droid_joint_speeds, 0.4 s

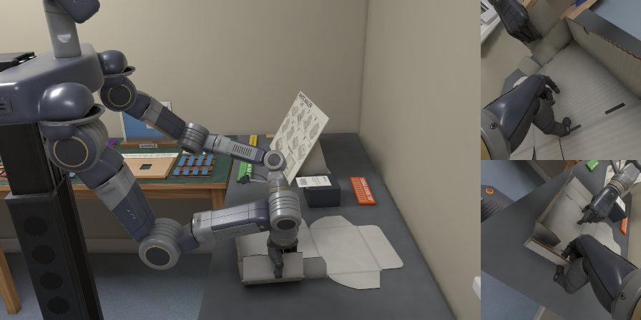R joints 0 31 13 75 19 -107 -92, 483 -205 66, 0 -21 -98, 6 98 -21, 0, tips 18 35 106, 19 51 106, 7 44 64, -10 43 60, -21 39 53. L joints 19 50 -68 50 83 -65 -77, 524 35 10, 1 -1 -100, 3 100 -1, 40, tips 15 -9 116, 15 -85 118, 6 -43 74, -10 -40 66, -21 -39 60. Torso joints 600. Base. Camera 354 -1031 749, 6 91 -40, 100 -9 -5

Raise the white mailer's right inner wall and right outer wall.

[-0.26, 0.09, -0.17, 0.18, -0.20, -0.13, 0.38, 1.00, 0.000, 0.000, 0.000, -0.002, 0.002, 0.002, 0.000, 0.000, 0.000, 0.000, 0.003, 0.000, 0.000, 0.000, 0.000, 0.01, 0.00, 0.00, 0.01, -0.01, 0.00, 0.01, 0.74, 0.000, 0.000, 0.000, 0.000, 0.000, 0.000, 0.000, 0.000, 0.000, 0.000, 0.000, 0.000, 0.000, 0.000, 0.000, 0.000, 0.000, 0.000, 0.002]
